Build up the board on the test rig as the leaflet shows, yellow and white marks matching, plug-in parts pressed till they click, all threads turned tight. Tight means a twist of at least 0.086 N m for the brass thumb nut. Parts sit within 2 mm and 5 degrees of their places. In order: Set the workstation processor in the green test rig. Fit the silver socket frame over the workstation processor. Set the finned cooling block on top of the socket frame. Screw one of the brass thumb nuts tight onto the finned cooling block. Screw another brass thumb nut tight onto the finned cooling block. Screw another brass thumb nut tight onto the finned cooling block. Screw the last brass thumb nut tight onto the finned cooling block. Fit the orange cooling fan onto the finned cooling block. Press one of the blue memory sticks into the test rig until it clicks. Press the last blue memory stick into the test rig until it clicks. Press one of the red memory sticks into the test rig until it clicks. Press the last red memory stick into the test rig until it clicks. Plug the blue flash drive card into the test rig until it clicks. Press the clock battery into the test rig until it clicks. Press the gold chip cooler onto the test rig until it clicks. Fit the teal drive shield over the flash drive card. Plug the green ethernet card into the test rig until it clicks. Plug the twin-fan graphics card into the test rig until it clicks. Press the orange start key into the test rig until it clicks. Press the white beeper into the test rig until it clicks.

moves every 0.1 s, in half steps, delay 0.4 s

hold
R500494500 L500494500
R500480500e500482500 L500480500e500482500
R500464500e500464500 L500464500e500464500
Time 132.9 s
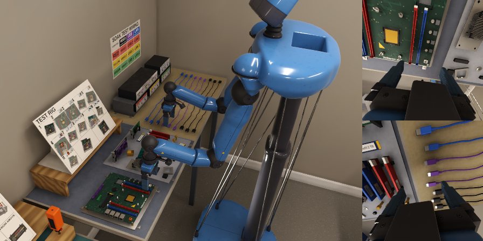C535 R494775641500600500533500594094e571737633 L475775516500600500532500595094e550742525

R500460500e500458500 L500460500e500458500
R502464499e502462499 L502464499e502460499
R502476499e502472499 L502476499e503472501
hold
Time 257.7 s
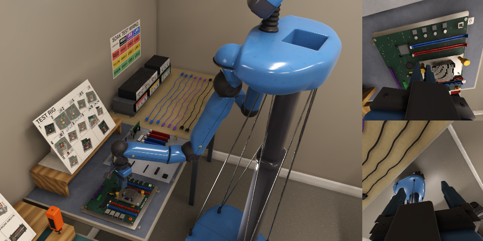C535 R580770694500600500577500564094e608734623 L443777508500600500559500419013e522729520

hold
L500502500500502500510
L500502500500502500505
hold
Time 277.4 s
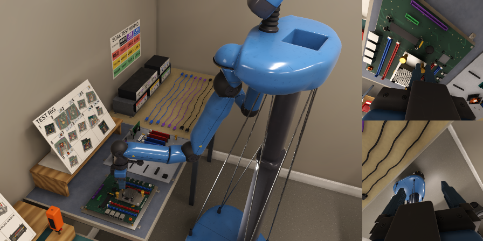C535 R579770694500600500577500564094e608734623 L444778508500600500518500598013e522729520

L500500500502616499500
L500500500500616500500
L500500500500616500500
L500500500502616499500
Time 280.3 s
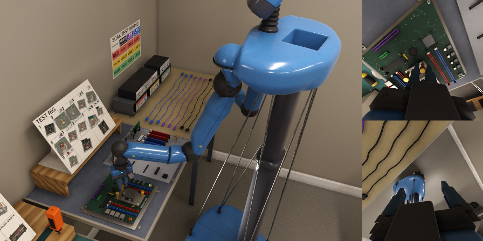C535 R579770694500600500577500564094e608734623 L444778508500600500577500563018e522729520

L500500500499384498500
L500498500499384498500
L500498500500386500500
L500500500500384500500
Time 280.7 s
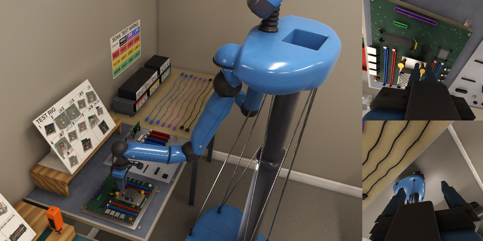C535 R579770694500600500577500564094e608734623 L444778508500600500499500600018e522729520

L500500500500384500500
L500498500500386500500
L500500500500386500500
L502500499500384500500
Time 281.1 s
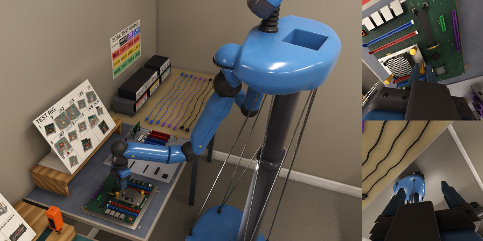C535 R579770694500600500577500564094e608734623 L443778508501600500422500562018e522729520

L502500499500384500500
L500500500500386500500
L500500500500392500500
L500498500500434500500
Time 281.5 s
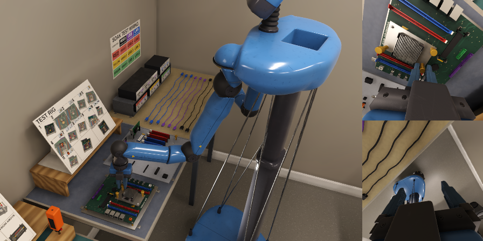C535 R579770694500600500577500564094e608734623 L444778508500600500402500478018e522729520

L500498500500478500500
hold
L500500500
L500500500500502500482
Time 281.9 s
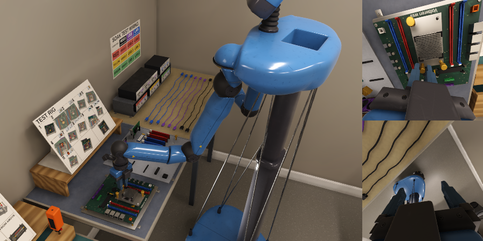C535 R579770694500600500577500564094e608734623 L444778508500600500441500419018e522729520

hold
L500500500500500500500
hold
hold
hold
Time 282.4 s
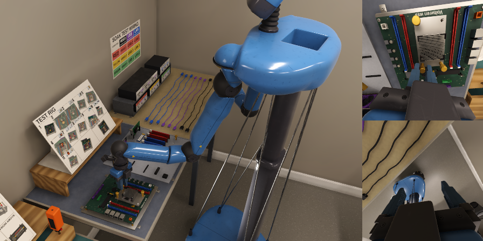C535 R579770694500600500577500564094e608734623 L443778508500600500442500418018e522729520

L500498500500508500500
L500498500500550500500
L500500500500592500500
L500500500500610500500
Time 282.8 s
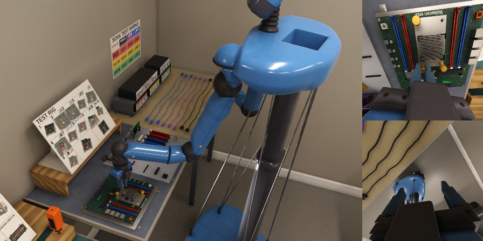C535 R579770694500600500577500564094e608734623 L444778508500600500442500418013e522729520

L500500500500614500500
L500500500500616500500
L500500500500616500500
L500500500501616502500
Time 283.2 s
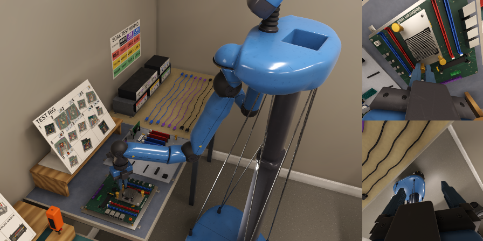C535 R579770694500600500577500564094e608734623 L444778508500600500411500454013e522729520

L500500500501616502500
L500500500500616500500
L500500500500616500500
L500500500500614500500
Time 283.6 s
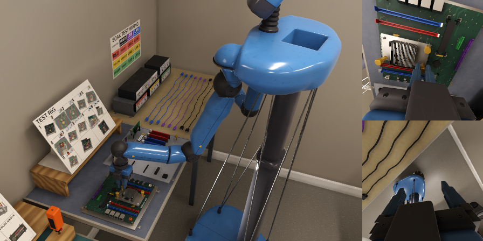C535 R579770694500600500577500564094e608734623 L444778508500600500413500550013e522729520

L500500500500614500500
L500500500500616500500
L500500500500616500500
L500500500502616499500
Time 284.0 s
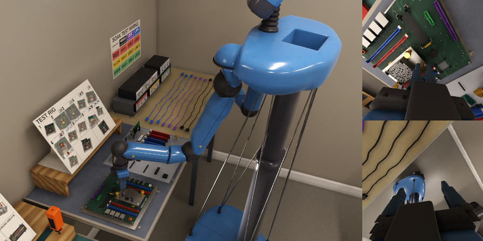C535 R579770694500600500577500564094e608734623 L444778508500600500484500599013e522729520

L500500500502616499500
L500500500501616502500
L500500500501616502500
L500500500500616500500
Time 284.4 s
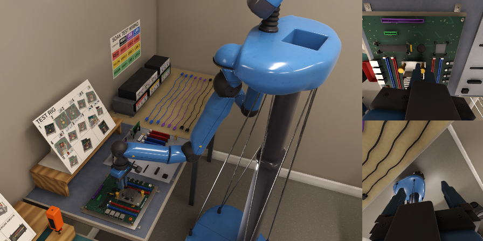C535 R579770694500600500577500564094e608734623 L444778508500600500558500582013e522729521

L500500500500618500500
L500500500500618500500
L500500500500610500500
L500500500500568500500
